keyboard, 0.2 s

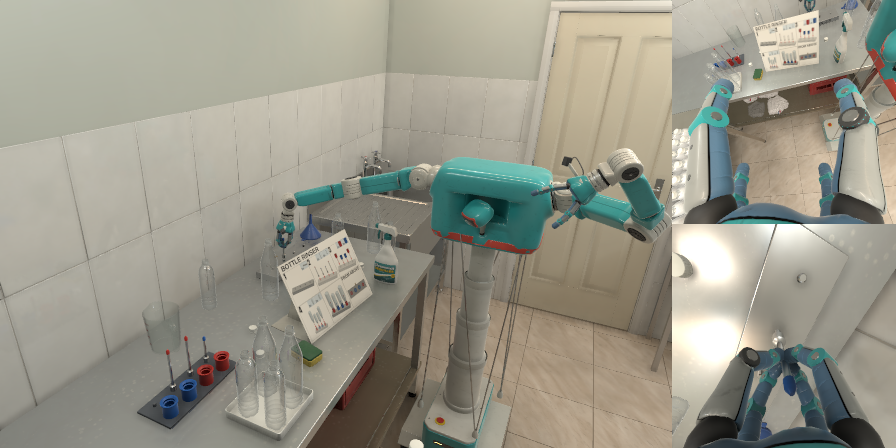R -228 925 1947, -14 99 -1, -65 -8 75, 2, tips 0 -8 122, 8 0 121, 0 7 122, -8 0 121. L 612 464 1247, -69 67 28, 6 -34 94, 126, tips 0 73 123, 73 0 123, 0 -73 123, -73 0 123. Base. Camera 1041, 1 39 92, 100 -1 0

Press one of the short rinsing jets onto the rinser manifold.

R> x2
